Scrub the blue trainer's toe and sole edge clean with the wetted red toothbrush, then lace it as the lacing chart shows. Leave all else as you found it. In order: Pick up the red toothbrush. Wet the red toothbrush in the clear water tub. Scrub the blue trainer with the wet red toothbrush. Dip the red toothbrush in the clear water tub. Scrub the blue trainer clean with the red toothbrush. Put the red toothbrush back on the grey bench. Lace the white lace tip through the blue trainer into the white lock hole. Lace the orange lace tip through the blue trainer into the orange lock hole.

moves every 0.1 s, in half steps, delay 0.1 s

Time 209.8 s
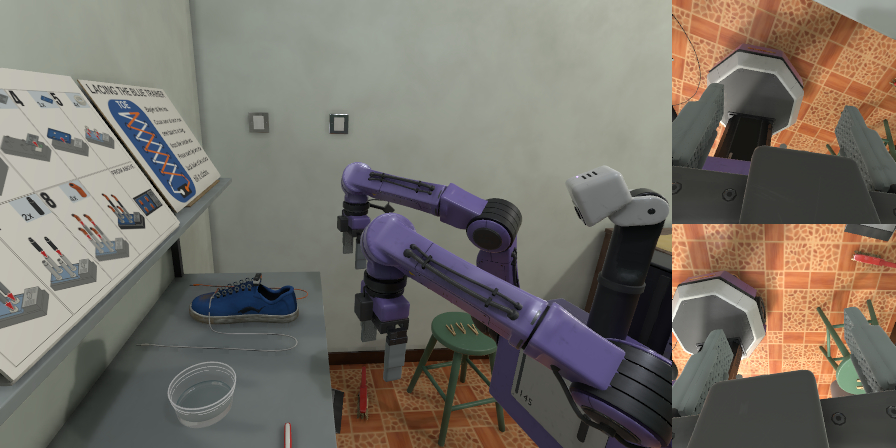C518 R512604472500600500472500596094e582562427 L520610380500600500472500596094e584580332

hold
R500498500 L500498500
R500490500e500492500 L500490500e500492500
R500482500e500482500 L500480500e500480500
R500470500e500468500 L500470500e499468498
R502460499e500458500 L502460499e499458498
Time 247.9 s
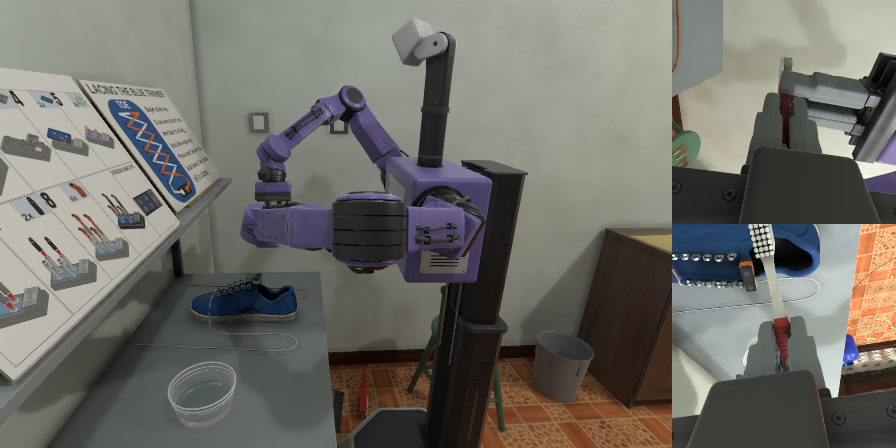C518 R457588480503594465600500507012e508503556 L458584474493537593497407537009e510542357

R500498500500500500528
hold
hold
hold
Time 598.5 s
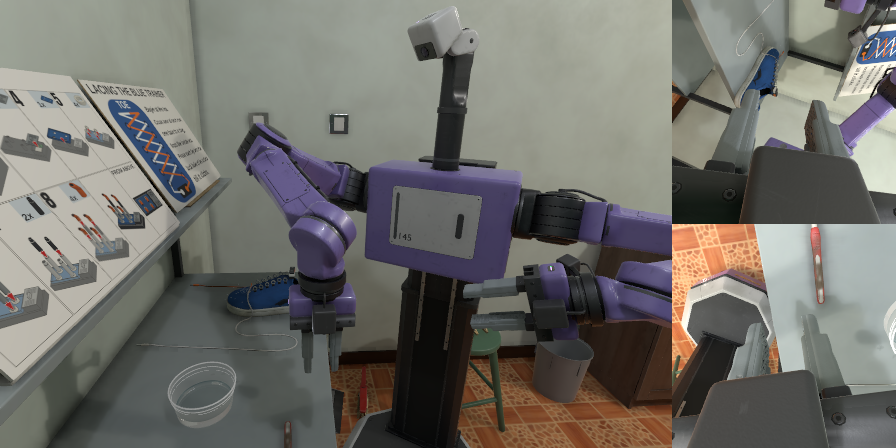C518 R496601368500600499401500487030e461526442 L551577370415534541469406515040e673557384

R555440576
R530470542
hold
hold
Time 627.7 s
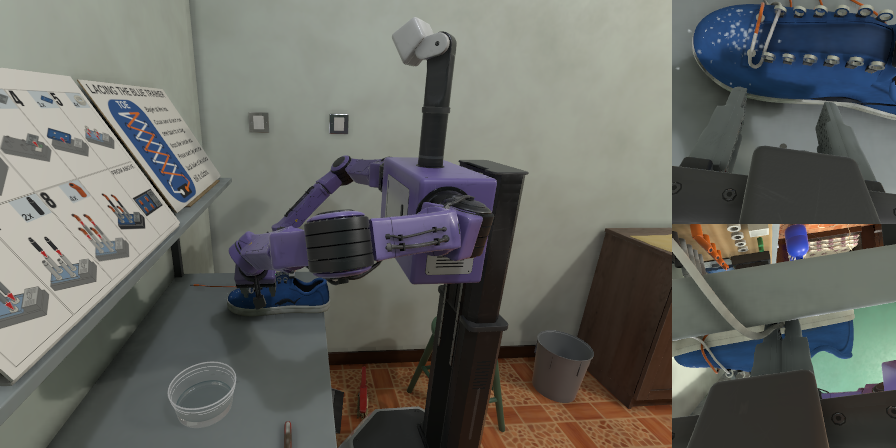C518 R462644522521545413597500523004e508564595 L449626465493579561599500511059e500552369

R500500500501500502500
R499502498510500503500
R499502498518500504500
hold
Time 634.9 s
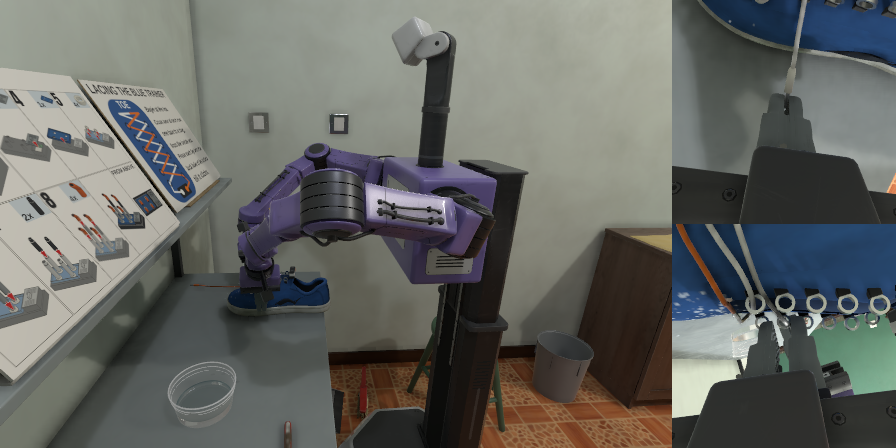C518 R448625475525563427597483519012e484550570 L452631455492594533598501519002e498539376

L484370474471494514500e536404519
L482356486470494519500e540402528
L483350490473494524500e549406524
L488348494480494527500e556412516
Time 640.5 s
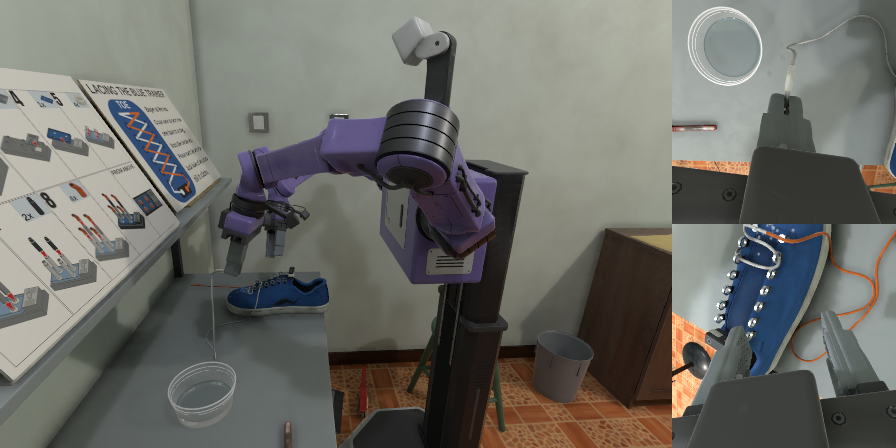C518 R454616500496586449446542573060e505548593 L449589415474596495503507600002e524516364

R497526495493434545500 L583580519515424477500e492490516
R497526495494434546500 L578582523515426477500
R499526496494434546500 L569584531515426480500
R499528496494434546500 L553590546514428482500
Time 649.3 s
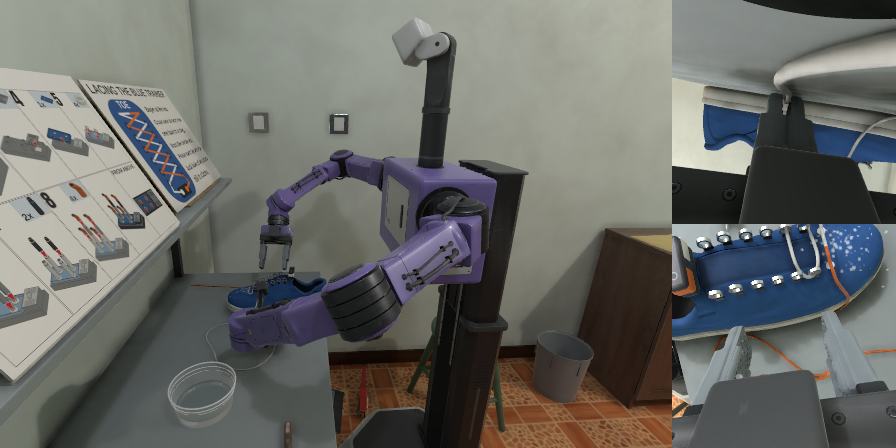C518 R453625498496579438400500506060e506557594 L465644454516552584402500520004e508570360

hold
L498474501497500500500e502488496
L494444505494500499500e503470493
L476408515493500500500e493448500
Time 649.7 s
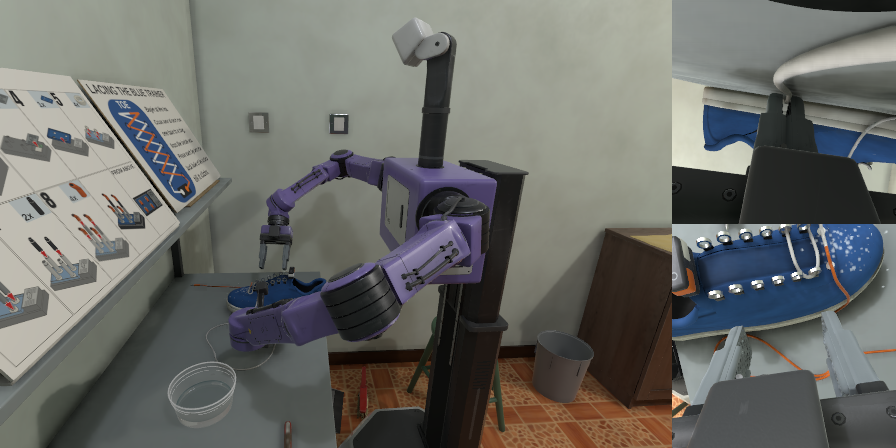C518 R453625498496579438400500506060e506557594 L465644454517553583402500520004e508570360

L460392524491498501500
L447384536491498501500
L442390542490498500500
L449414552490498497500
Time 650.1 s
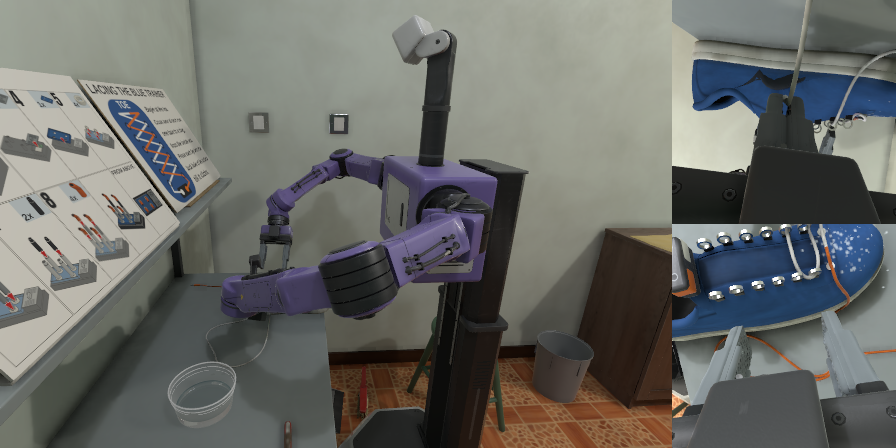C518 R453625498496579439400500506060e506556594 L459627457516557581402500519004e506559361

L462442560490496493500
R500500500 L476476569491496487500e458480562
L484498578491496484500e457496568
L491514583492496481500
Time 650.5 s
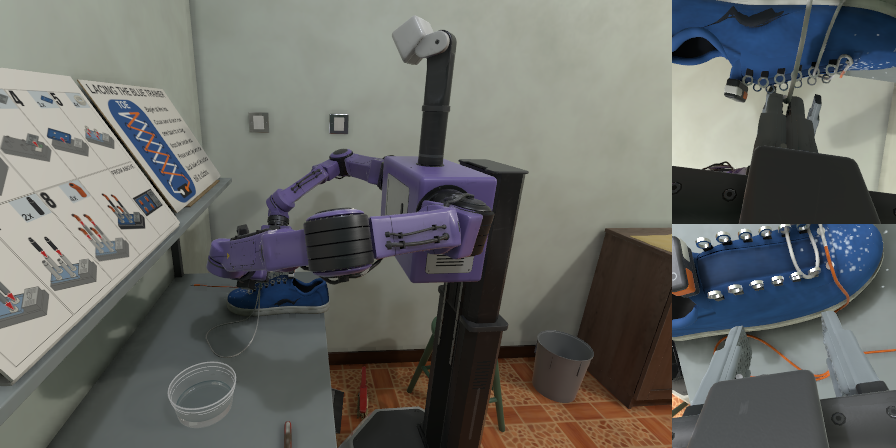C518 R453625498496579439400500506060e506556594 L452615466517561577402505517004e499551370

L493518579490494483500
L496514557493496487500
hold
hold
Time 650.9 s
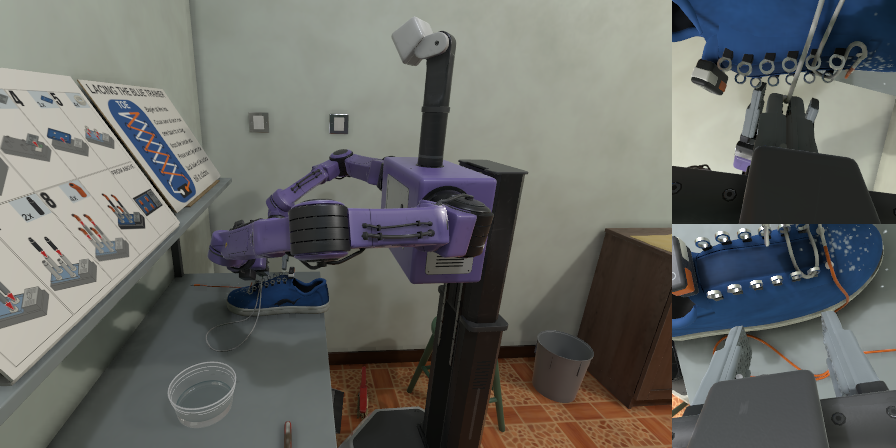C518 R452625498496579439400500506060e506557594 L450617480522563575402516514004e493552382

hold
hold
hold
R500500500500500500460 L500508503
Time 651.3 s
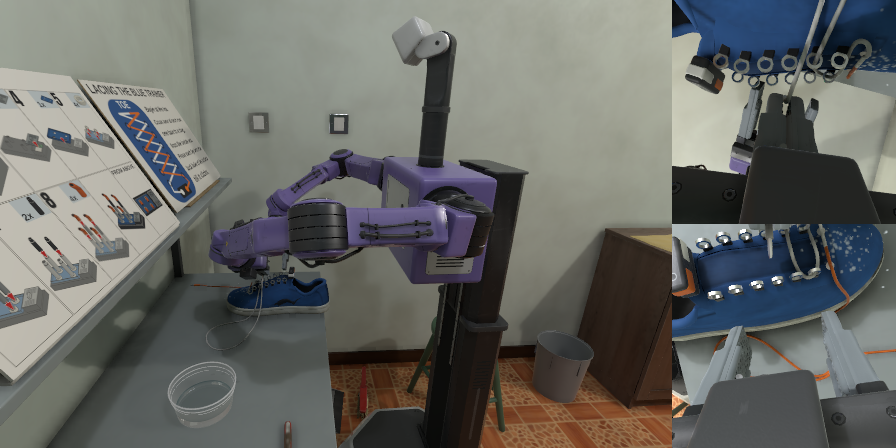C518 R453625498496579439400500506060e506557594 L450618481522563575402517514004e492552383

R500500500500500500460 L501516504500498500500
R500500500500500500461 L501522504
L502524506
L502520506
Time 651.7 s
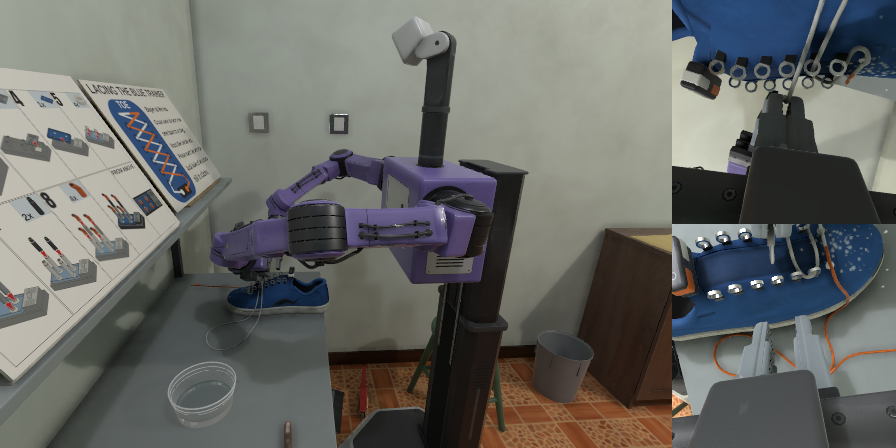C518 R453625498496579439400500506014e506557594 L450620481521563575402517513004e492553384

R502500499502500499500 L500516507
R503504493513504498500 L500508507
R501506487528506497500 L501506509
R500510483538508498500 L502504513
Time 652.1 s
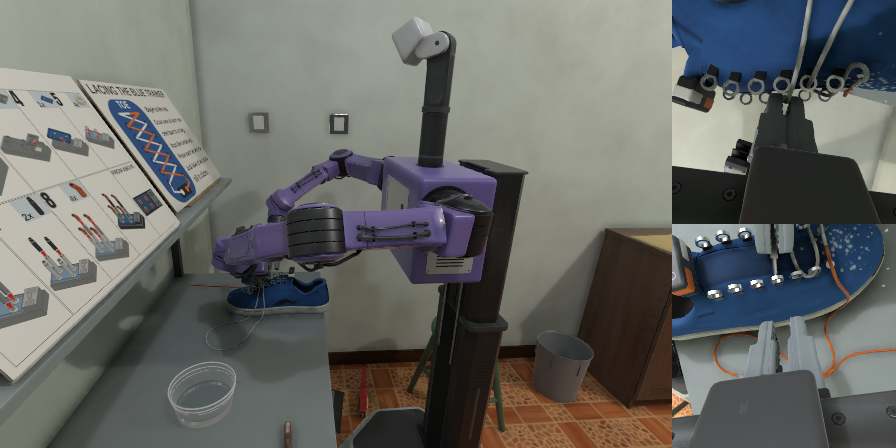C518 R453625498497580440400501506012e505556594 L451623482521563575402517513004e491554385

R502510482539510496500 L503504515
R501510484535510497500 L503502515
R500508486528508497500 L503502515
R500506486517504500500 L502502513
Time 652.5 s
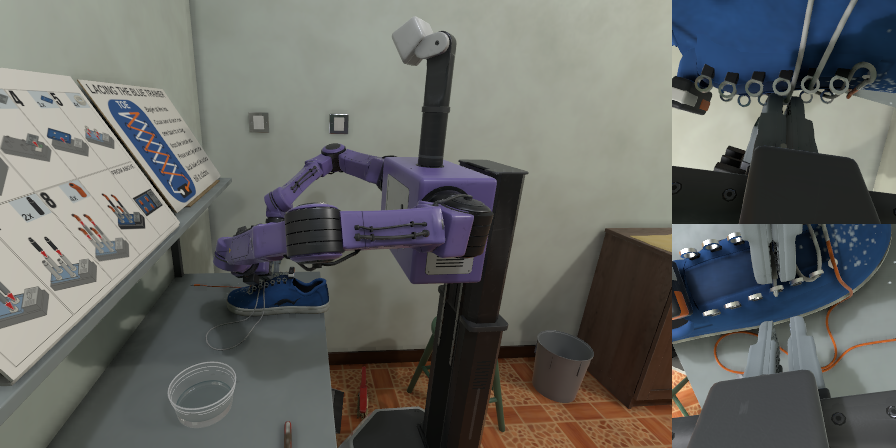C518 R453627495496591458401501512012e497550586 L451623485521563575402517513004e491555387

R500506486510502500500 L503502510
R500506486 L501502509
R499506488 L503502508
R499504491e494508495
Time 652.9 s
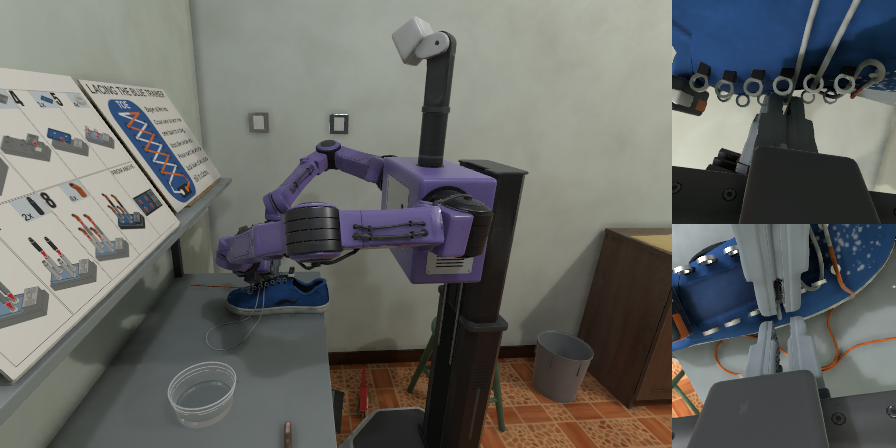C518 R453628493495594466401500514012e492547581 L451624487521563575402517513004e490555388

hold
hold
hold
hold
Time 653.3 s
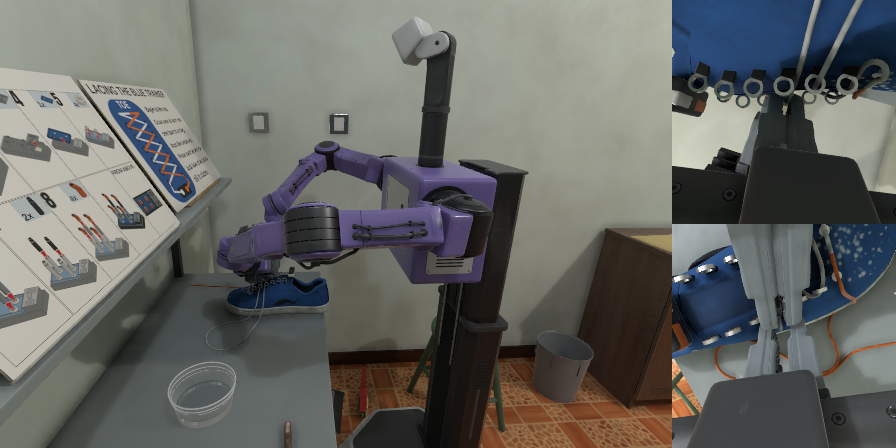C518 R452629492495594466401500514012e492548580 L451624487521563575402517513004e490555388

R502500499500500500488
hold
hold
hold
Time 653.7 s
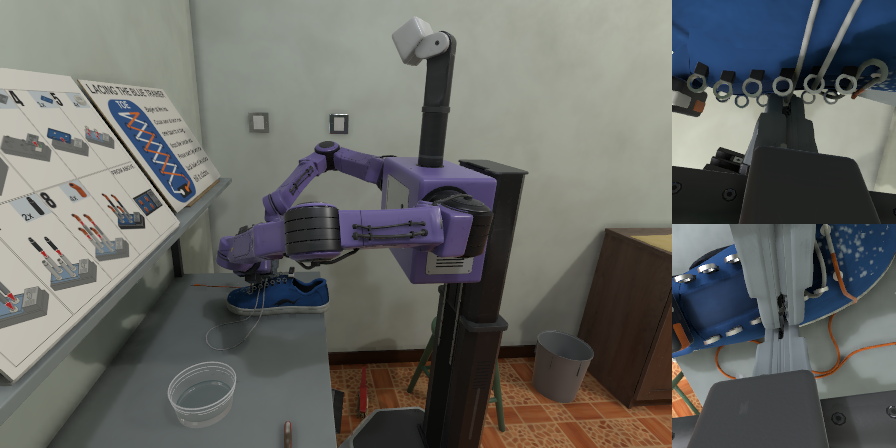C518 R453629492495594466401500514002e492548581 L451624487521563575402517513004e490555388

hold
hold
L501500502499500498510
L501500502499500498508
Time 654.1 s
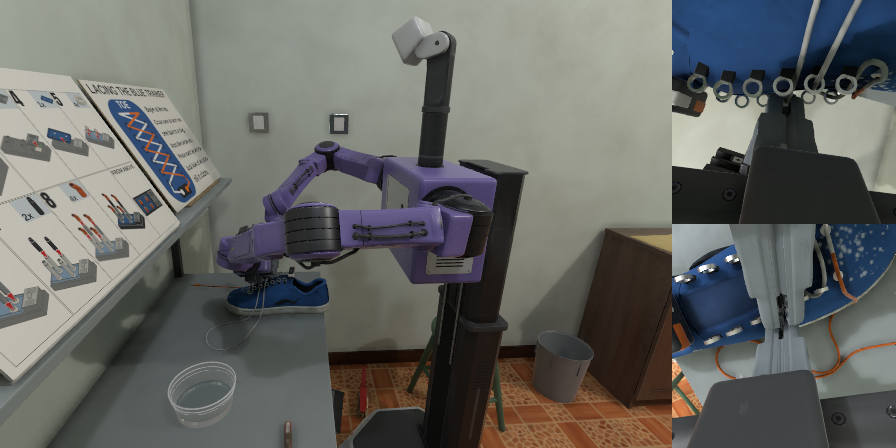C518 R453629492495594466401500514002e492548580 L451624487521563575402517513004e490555388

hold
hold
R501502504
R501502512
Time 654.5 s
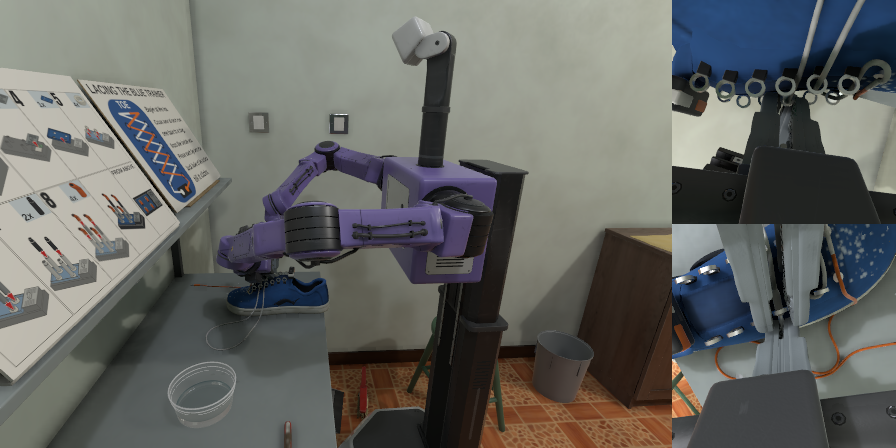C518 R453629492495594466401500514002e492548580 L451624487521563575402518513012e490555389

R502504520
R504506529
R505510538
R507512547
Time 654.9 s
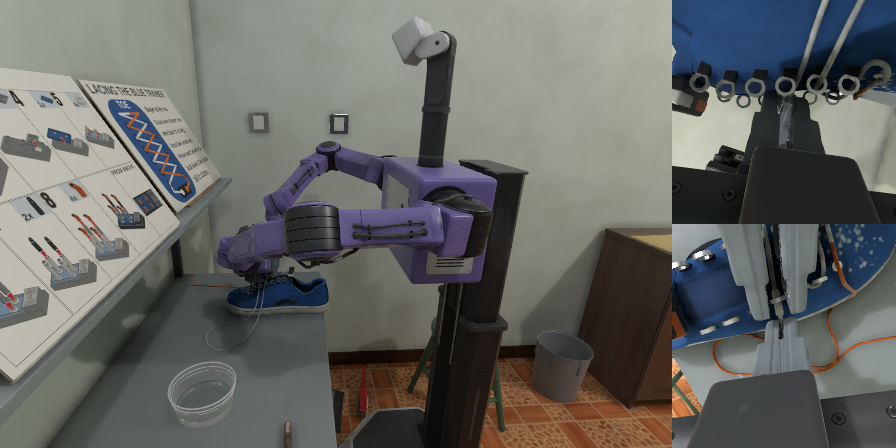C518 R453629494495594466401500514002e493549582 L451624487521563575402518513012e490555389

R507512551
R508514556
R508500559
R506478560504500502500
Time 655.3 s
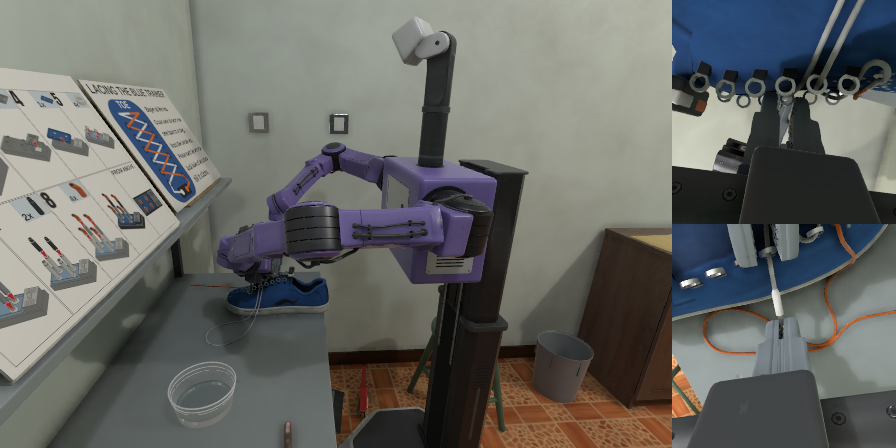C518 R454631503495594466401500514002e499550588 L451624487521563575402518513012e490555389

R497438551512502506500e539492526
R488400538523504511500
R483372524529504516500
R480358517531506519500
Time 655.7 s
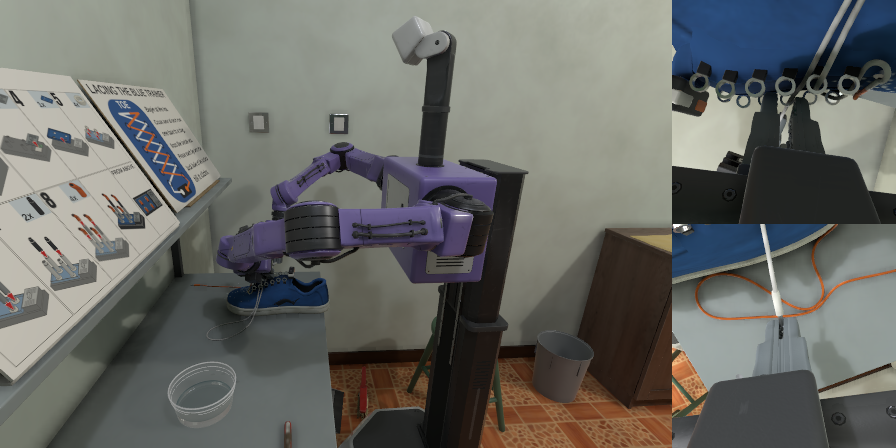C518 R454623512492595471401496515002e506549594 L451624487521563575402518513012e490554389

R483352510526506523500 L498488497e503502493
R487348507519506526500 L495468494
R492346503514506529500 L493446487
R494344502511506532500 L494434485501500502500
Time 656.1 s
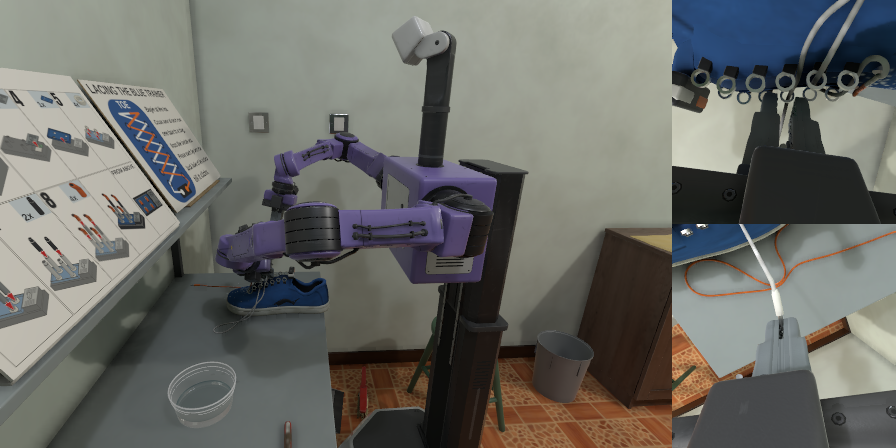C518 R451599514478597486403481516002e508540593 L451622487521563575402518513012e490554388

R496346501511506532500e521450492 L499432478502496506500
R494346499508504531500e520452490 L505436469504490512500
R494346499508504531500e518452487 L517440458504482519500
R497344500508506531500e520448483 L525440450506476525500
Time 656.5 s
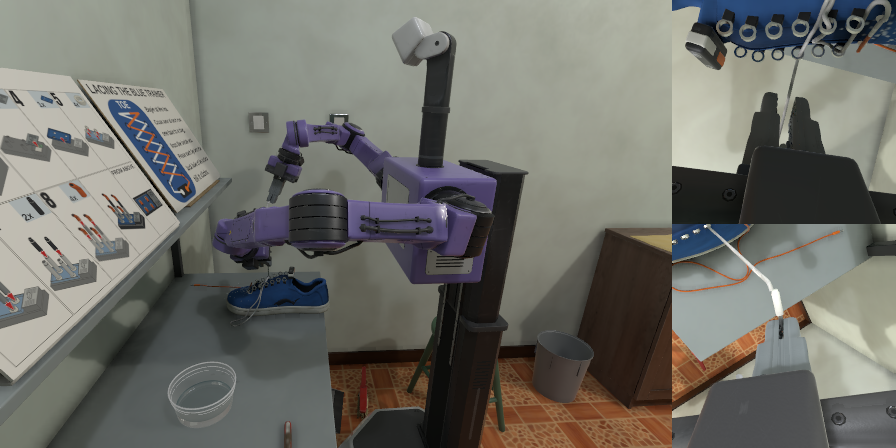C518 R450573515461592493409462517002e512531592 L451611484517563576402514510012e493547383

R497344500509506533500e520448480 L528450453506478525540
R498344501509506533500e520446476 L521468470504486516540
R496344501509506533500e520446476 L509486489503494508540
R494346502508506531500e520446473 L502498499501500502540
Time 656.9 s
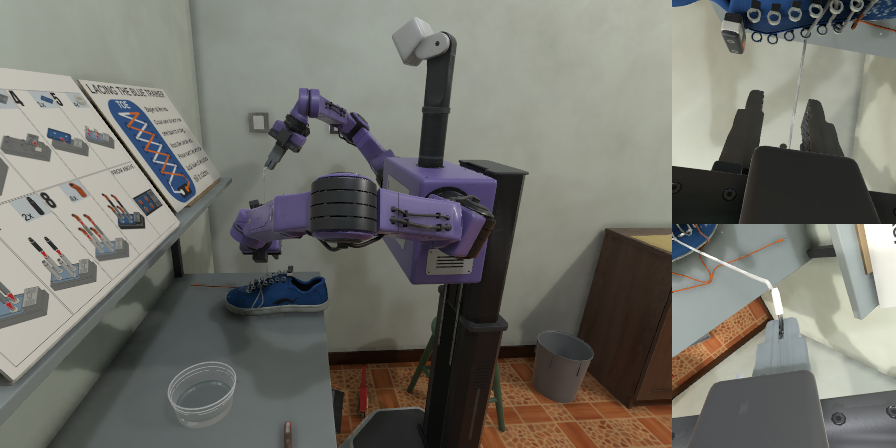C518 R449547514444583498418445517002e515523589 L455603476499562579400501498049e502539370

R494346502506504533500e511456470 L498502501500500500536
R497346500508504531500e505462469
R500356500507504530500e502464469
R500374503506504525500e502468472
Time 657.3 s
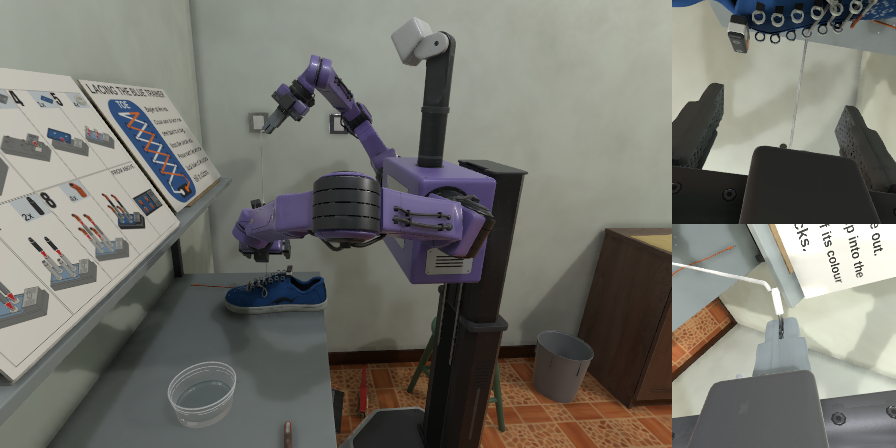C518 R448521515430571503430431517002e518514584 L454602476498561579400500498094e503539369

R499398506503504518500e495478476
R500420510e492486479
R500446507
hold
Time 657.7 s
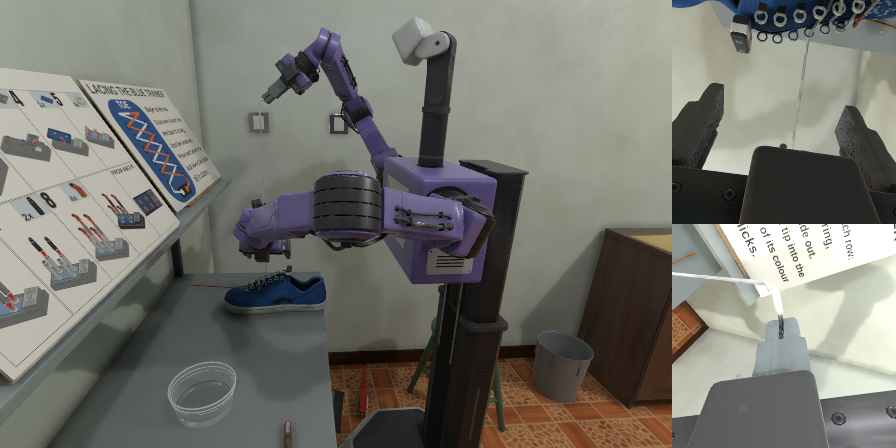C518 R448501515423563507439423516002e517510579 L455602476498561579400500498094e503539370

hold
hold
hold
hold
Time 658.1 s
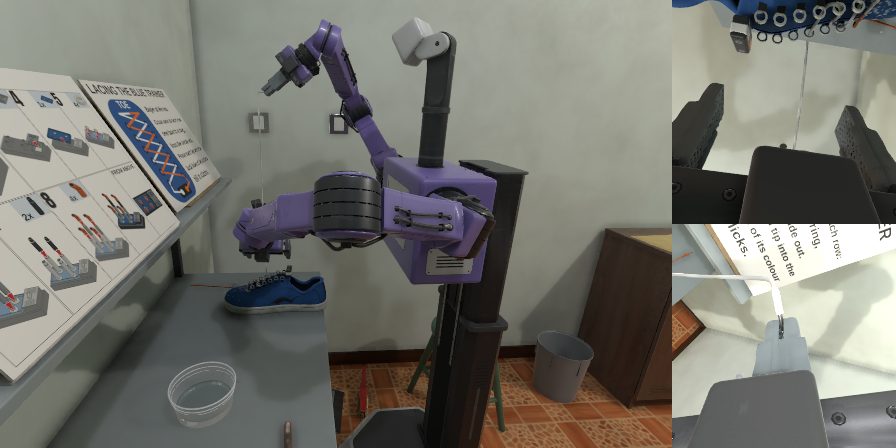C518 R448498516422562507439422516002e517509578 L455602476498561579400500498094e503539370

hold
hold
R500500500
hold
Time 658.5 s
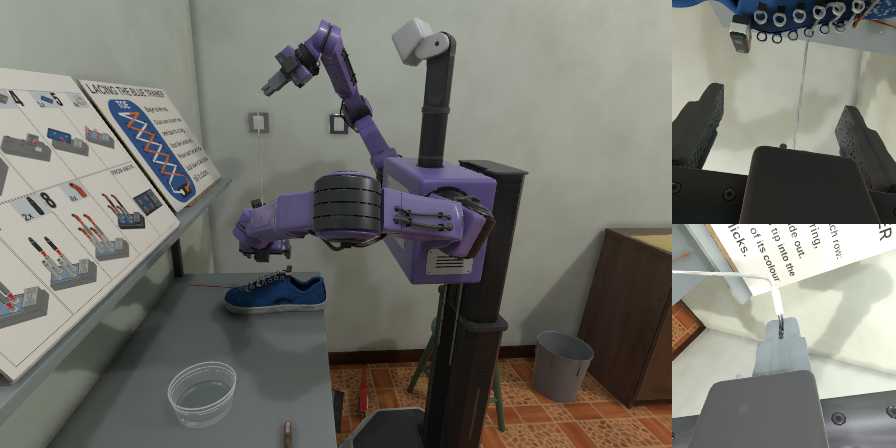C518 R448498516422562507439422516002e517509578 L455602476498561579400500498094e503539370

hold
hold
hold
R485552503496502488500 L500504493494520516466
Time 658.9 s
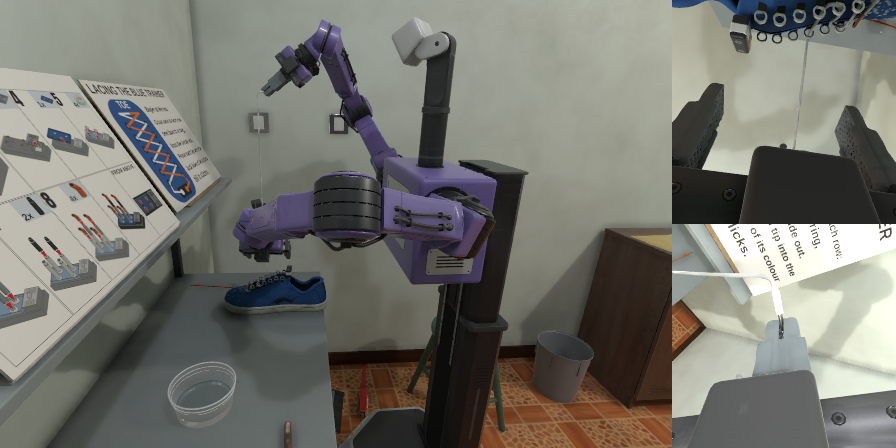C518 R448498516422563507439422516002e517509578 L455602476498561579400500498094e503539370

R469604505491502474500 L502508486487540534500
R456648507489504464500e466542522 L500512480484556546500
R451658508488504459500e460548519 L498514480482560550500
R453660507488506459500e459548515 L496516478482560550500
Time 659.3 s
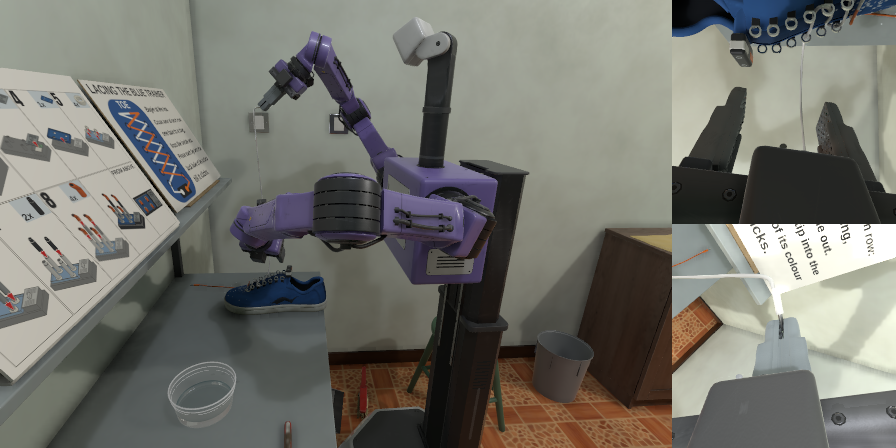C518 R444511516430571505431430520002e514513580 L455603474502566575402485516060e502539370

R455656505488506462500e462548512 L498516477482560550500
R460654509486510463500e465550513 L500514476482560550500
R463650517484514467500e472552515 L498514477482560550500
R471644531480522472500e482554523 L498514480482560550500
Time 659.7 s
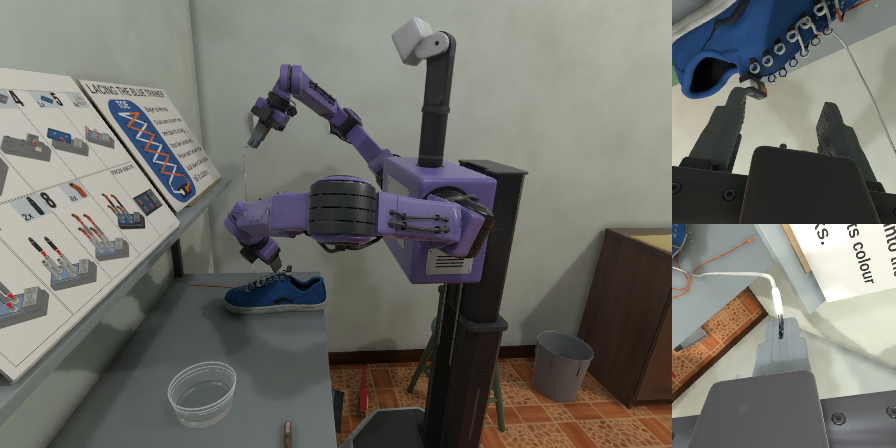C518 R436538518448585502418450527002e508521582 L455606470507575566423462551060e501540371

R477636544478532479500e496558532 L496514481482560550500
R487626561475546486500 L497514482485560550500
R495620575474556491500 L498516484486560552500e501510494
R502614582472564495500 L498516487489560550500
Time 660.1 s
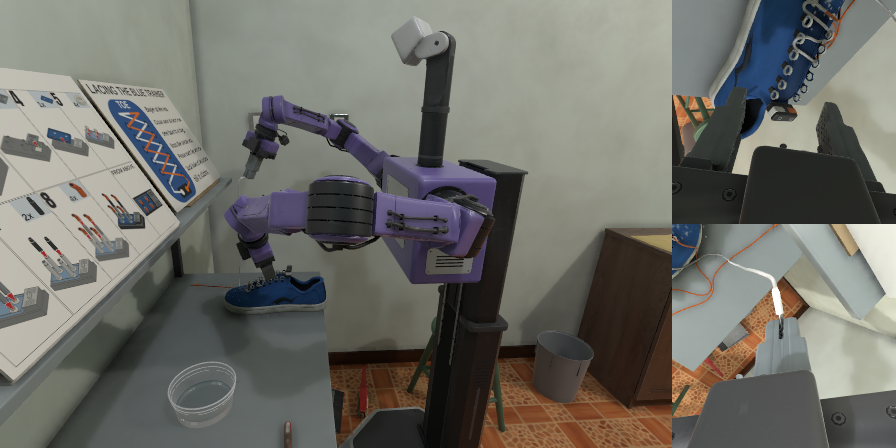C518 R431562524461592499419466547002e506531587 L454609466505583556459451577060e501540372

R508612583472570495500 L497516490492562550500
R518610573474572494500 L499518491493562549500
R532608561477572492500 L499518496496562550500
R549604541480572490500 L500520497498562548500e504532485
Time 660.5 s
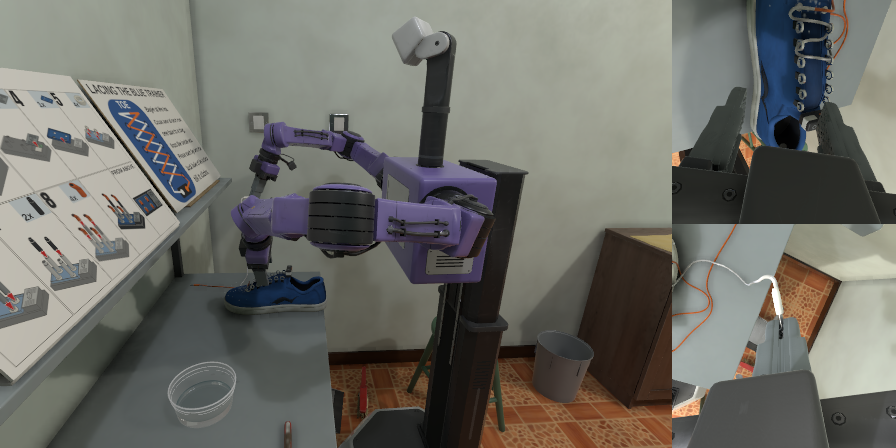C518 R432582538463593499443479580002e513541596 L454611464499586550505450586060e501543370

R565600525482574486500 L503522500499564547500
R577600508484574482500 L502522503501566546500
R588598496486574478500 L503522505504566546500
R593598490488572477500 L504524509504566546500
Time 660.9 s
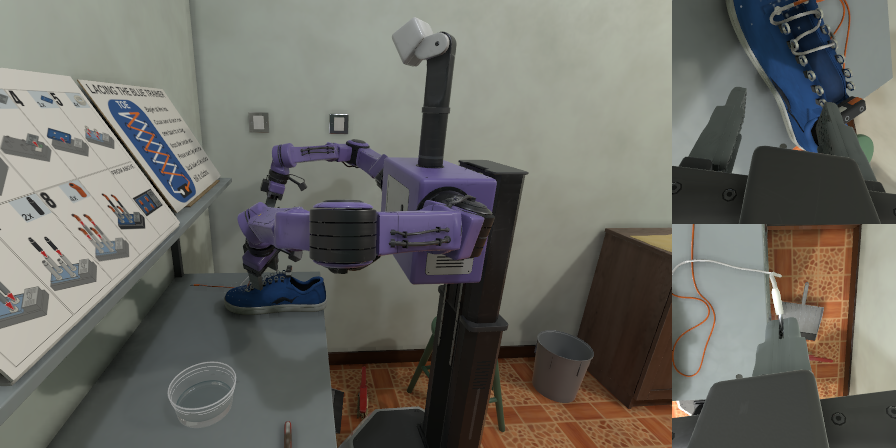C518 R442599544470595503482492598002e519548600 L454615464493586551550458576060e502549368

R596598486487572475500 L506524508504566546500e507546485
R596598486485574476500 L506524508504566546500e505550489
R594596484485574476500 L506524508504566546500e509552489
R584592479486574478500 L506522508505566545500
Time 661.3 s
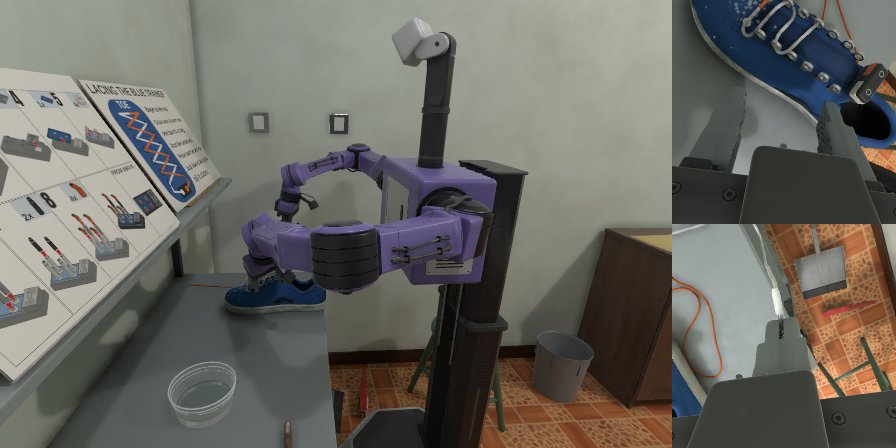C518 R458616542486599505524499597002e521552601 L454619466492582556584476548060e503556365

R568588471486574481500 L505522506504562544500
R542578460487574485500e469502488 L503516505502544530500
R520570449489576488500e446492477
R497562441490576493500e432488467 L500502500501508504500
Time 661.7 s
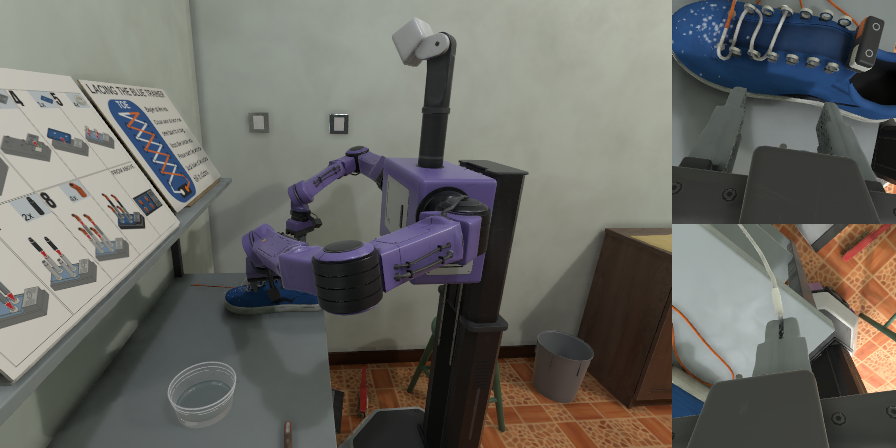C518 R470632537499600500563501578002e520554601 L455623467493579561599498515060e504563364

R484556433491576494500e420486457
R480548431492568496500e422488453
R484538430493558497500e430494454
R492530434496544501500 L500500500
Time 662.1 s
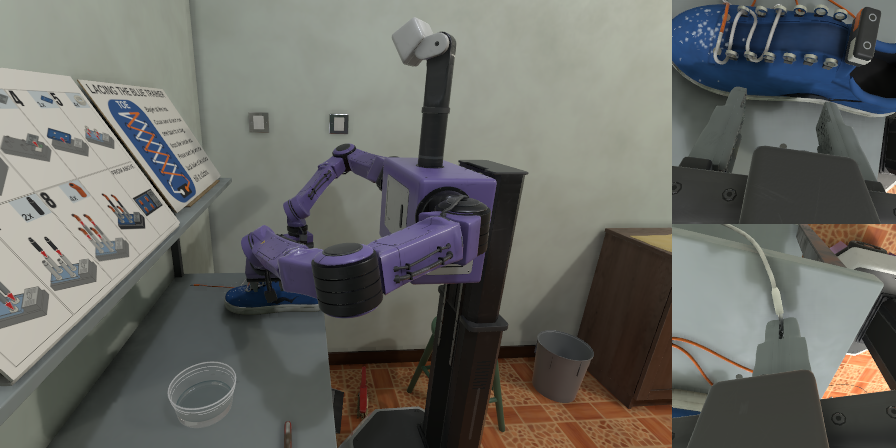C518 R469642527503600496590499543002e507552594 L455623467493579561599500511060e504563364

R500520441497532502500
R502512459498518501500
hold
hold
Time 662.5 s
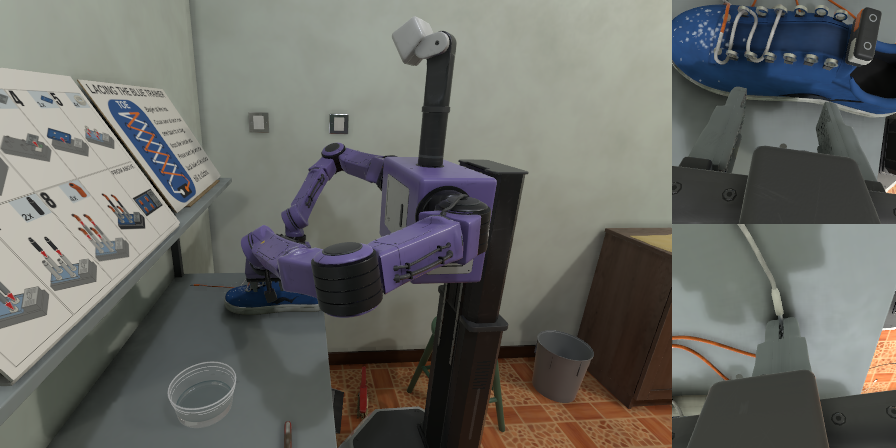C518 R469646517502600494597500523002e498551588 L455623467493579561599500511060e504563364

hold
R500500500498500501500
hold
L500500500
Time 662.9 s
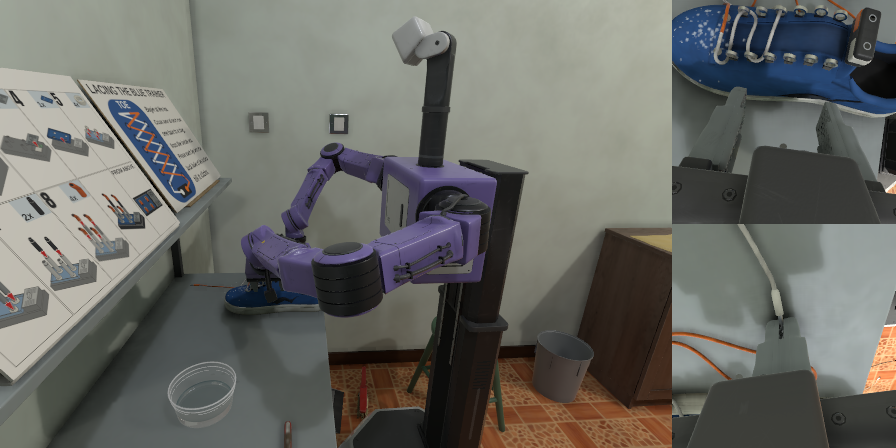C518 R469646516502600493598500522002e498551587 L455623467493579561599500511060e504563364

hold
R500500500500500500512
hold
hold
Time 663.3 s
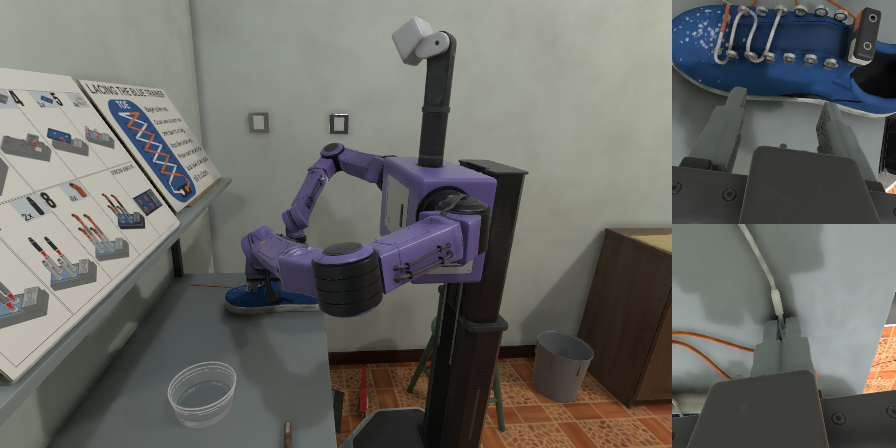C518 R469646516501600493598500522014e498551587 L455623467493579561599500511060e504563364

hold
R498488501499500498526
R497466507496500498500
R496454515482500496500
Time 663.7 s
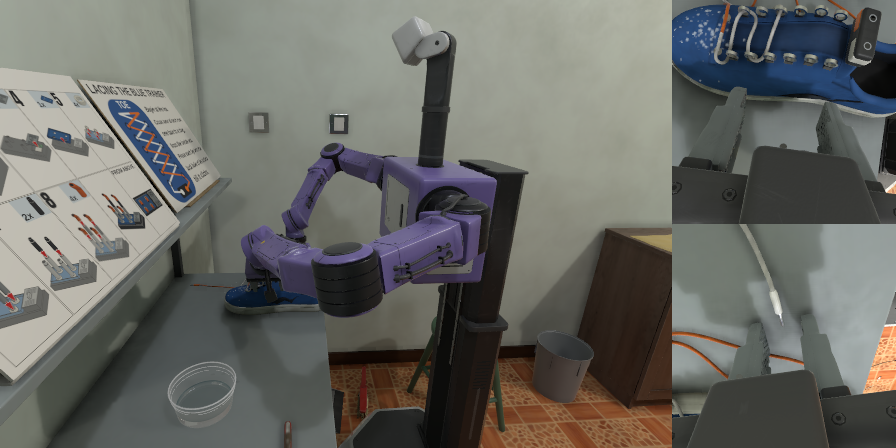C518 R469646516502600493598500522040e498551587 L455623467493579561599500511060e504563364

R496460525463500492500
R493472535445500488500
R492480540433500486500
R491482543428500485500
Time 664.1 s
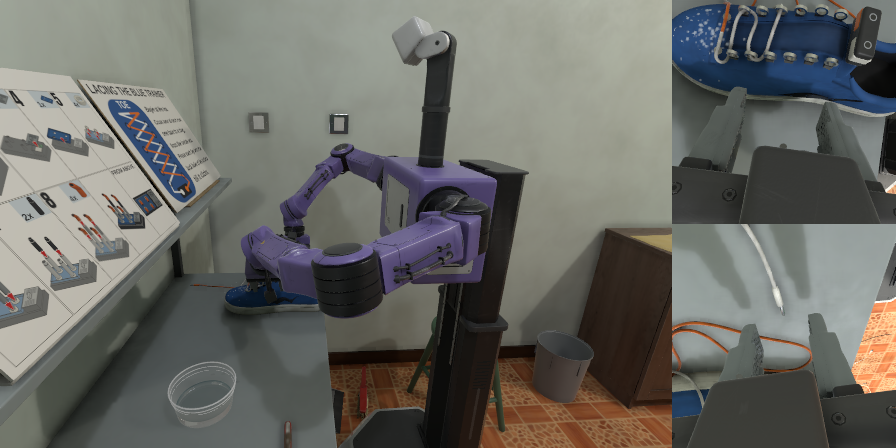C518 R468639520506597476598500522040e509553596 L455623467493579561599500511060e504563364

R491480543427500484500
R490478541427500484500
R490476544428500485500
R490478537440500489500
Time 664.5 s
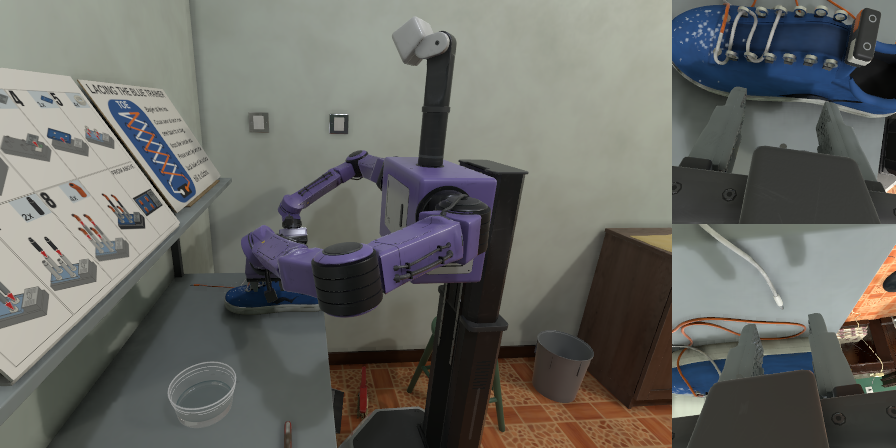C518 R467636527514578439598499522040e523559602 L455623467493579561599500511060e504563364

R492486523461500494500
hold
hold
hold
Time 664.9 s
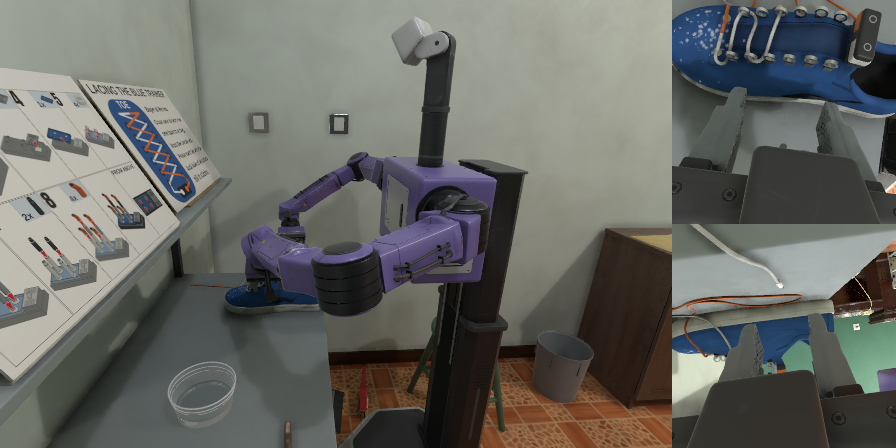C518 R465633532517557420598500521040e524560603 L455623467493579561599500511060e504563364

hold
R504518482493494497474
R508536463485490496500
R508546453479486495500e439518473
